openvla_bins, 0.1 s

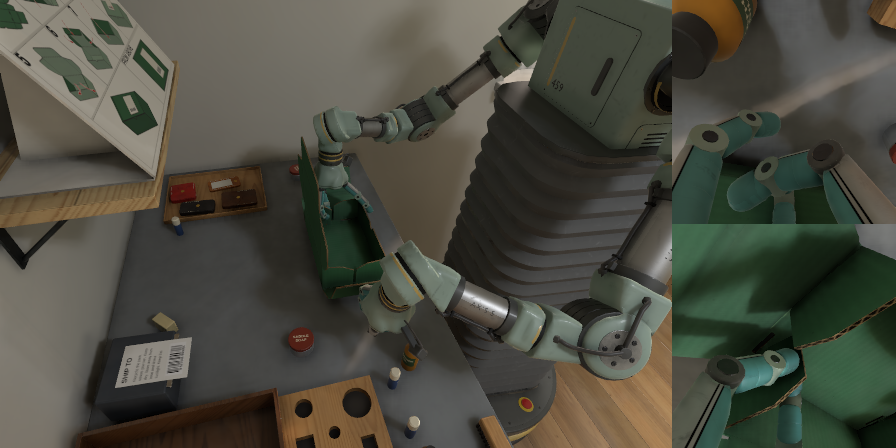R -23 -34 1002, -6 81 59, 46 54 -70, 72, tips 0 4 142, 96 56 127, -10 13 145. L 79 203 739, -12 56 82, -54 65 -53, 41, tips 0 -28 102, 10 -6 146, -39 -22 147. Base. Camera 696, 2 -74 -67

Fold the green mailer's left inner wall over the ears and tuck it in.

128 128 128 128 128 128 129 128 128 128 128 128 128 128 128 128 126 119 131 136 127 130 74 128 128 128 128 128 128 128 128 128 128 128 128
